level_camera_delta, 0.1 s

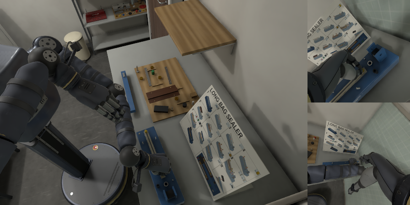R -197 491 350, 0 100 0, 95 0 -30, 96, tips 15 -12 123, 21 106 124, 4 106 125, -13 107 122, -28 104 102. L -28 830 232, 2 100 -2, -100 1 -9, 0, tips 14 -42 123, 17 -53 124, 6 -44 70, -10 -40 62, -22 -40 56. Camera 931, -6 80 60, 100 8 0

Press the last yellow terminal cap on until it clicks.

R499501500 L499525501501500502501t502491497i502510496m500500498r500499498l500499498
